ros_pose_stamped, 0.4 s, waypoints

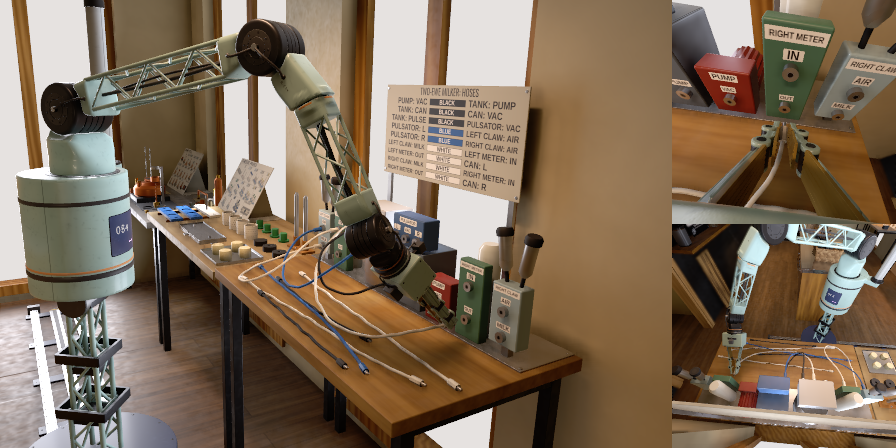R 1061 -139 80, 56 43 -71, 61 -79 0, 14. Base. Camera 948 -1480 639, -12 96 -24, 99 13 2
pose: {position: {x: 1.0606, y: -0.1393, z: 0.0795}, orientation: {x: -0.874, y: -0.301, z: -0.362, w: 0.123}}
gripper: {position: 0.0138}
base: {forward: 0.0000, left: 0.0000, turn_left: 0.000}

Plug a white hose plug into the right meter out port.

pose: {position: {x: 1.0667, y: -0.1325, z: 0.0807}, orientation: {x: -0.869, y: -0.299, z: -0.372, w: 0.127}}
gripper: {position: 0.0000}
base: {forward: 0.0001, left: -0.0001, turn_left: 0.000}
